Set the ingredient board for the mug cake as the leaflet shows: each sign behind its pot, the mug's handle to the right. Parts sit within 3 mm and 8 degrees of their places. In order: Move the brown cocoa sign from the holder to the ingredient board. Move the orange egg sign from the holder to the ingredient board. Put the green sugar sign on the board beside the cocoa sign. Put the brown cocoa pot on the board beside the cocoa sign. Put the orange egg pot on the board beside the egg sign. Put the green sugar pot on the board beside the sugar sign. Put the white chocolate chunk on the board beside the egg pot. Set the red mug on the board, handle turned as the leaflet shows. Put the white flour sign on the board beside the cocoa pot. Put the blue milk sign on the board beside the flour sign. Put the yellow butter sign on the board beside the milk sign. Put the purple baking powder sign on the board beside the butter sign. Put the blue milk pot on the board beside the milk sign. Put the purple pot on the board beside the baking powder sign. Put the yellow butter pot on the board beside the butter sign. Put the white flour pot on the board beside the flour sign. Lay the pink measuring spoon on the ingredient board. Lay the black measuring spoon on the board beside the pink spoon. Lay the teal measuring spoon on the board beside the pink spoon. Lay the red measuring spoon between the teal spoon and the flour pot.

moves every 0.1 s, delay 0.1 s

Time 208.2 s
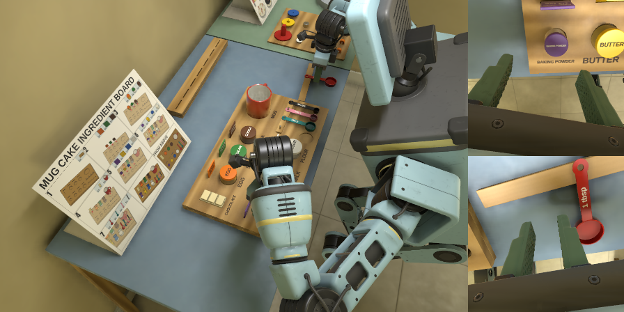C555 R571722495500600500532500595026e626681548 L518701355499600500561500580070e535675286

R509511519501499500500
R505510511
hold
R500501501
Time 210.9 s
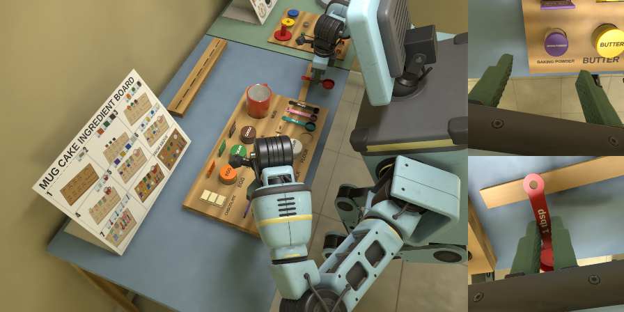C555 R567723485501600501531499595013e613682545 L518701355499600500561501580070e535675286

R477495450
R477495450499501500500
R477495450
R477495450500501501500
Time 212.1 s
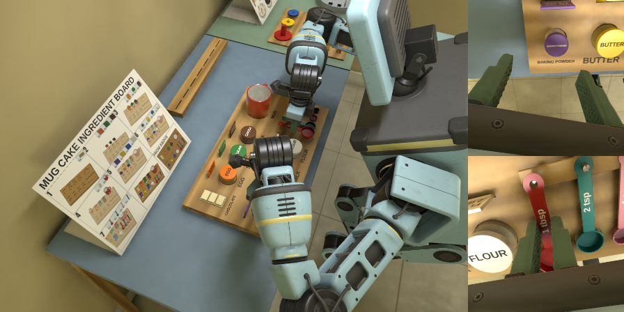C555 R545723435501600500537500593013e565678508 L518701355499600500561501580070e535675286

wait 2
R500501500
R500503501
R500505501
R500506500
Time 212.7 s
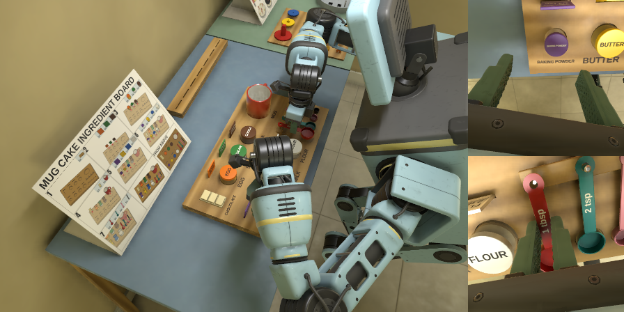C555 R545724435501600500537500593013e565679509 L518701355499600500561501580070e535675286

R500506500
R500505500
R500505500
R500506500
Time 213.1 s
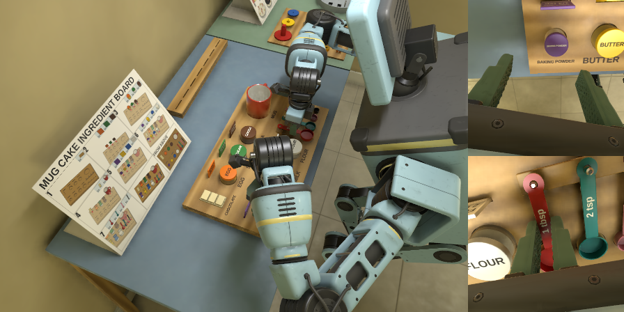C555 R545726435501600500537500593013e565681509 L518701355499600500561501580070e535675286

R500506500
R500504500
hold
hold
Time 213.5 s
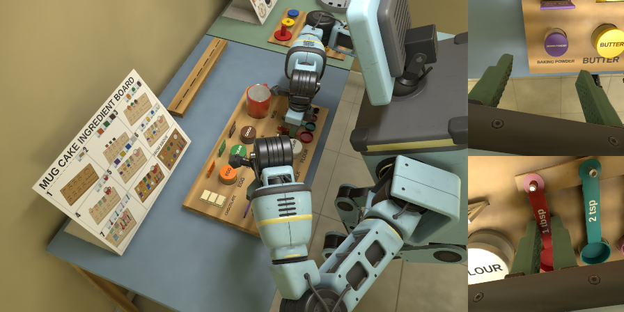C555 R545728435501600500537500593013e566682509 L518701355499600500561501580070e535675286

R500501500500500500513
hold
hold
hold
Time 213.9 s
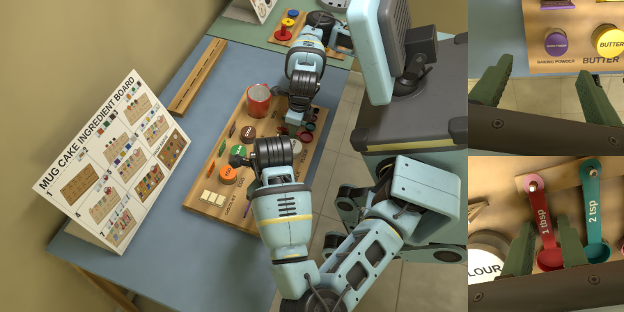C555 R545729435501600500537500593026e566682509 L518701355499600500561501580070e535675286

R500494500
R500482501
R501470506
R503463515e509475511
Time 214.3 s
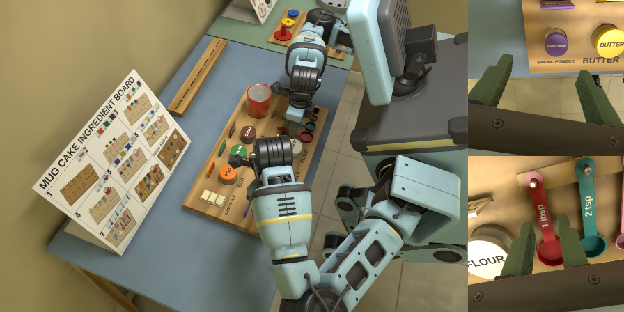C555 R545723435501600500537500593026e566680509 L518701355499600500561500580070e535675286

R505461524e517465519
R506462530e522469522
R506466532e524476522
R506471531e526473519
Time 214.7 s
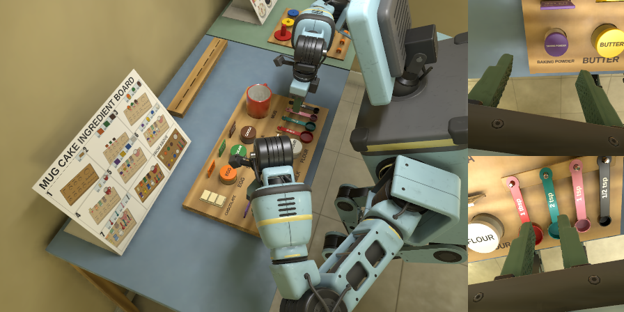C555 R547705448500600499537500593026e575665519 L518701355499600500561500580070e535675286

R505477526e522480515
R504481519
R502488512
R501495506
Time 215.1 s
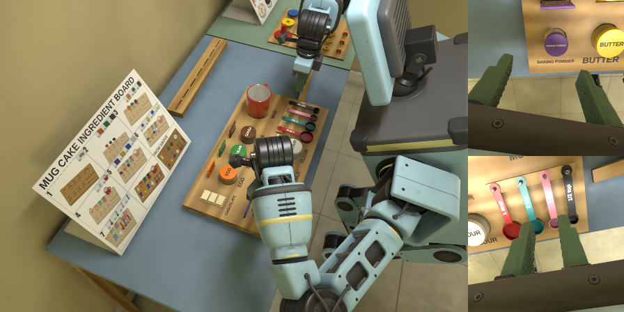C555 R549697457501600499537500593026e582659524 L518701355499600500561501580070e535675286

hold
hold
hold
hold
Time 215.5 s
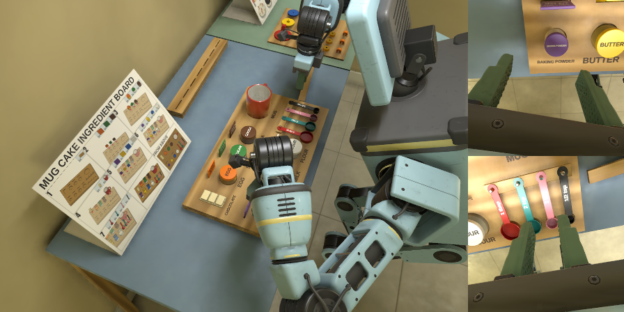C555 R549696458501600500537500593026e582659524 L518701355499600500561501580070e535675286

hold
hold
hold
hold
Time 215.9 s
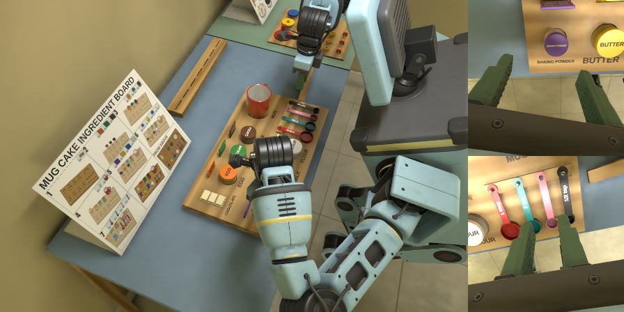C555 R549696458501600500537500593026e582659524 L518701355499600500561501580070e535675286

done
